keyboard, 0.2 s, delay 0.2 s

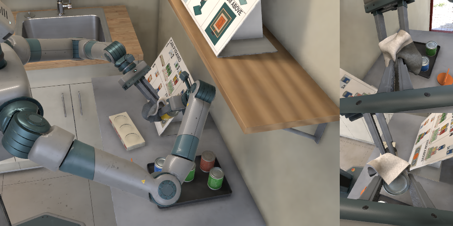R 52 970 1134, -39 77 51, 88 14 46, 57. L 9 958 1169, 68 57 -45, -64 17 -75, 9. Base. Camera 1225, 4 65 76, 100 -6 0

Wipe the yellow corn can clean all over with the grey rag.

R> d1 s3 i2 q4 l2 x10 L> a14 f32 w19 k3 e1 l4 x3
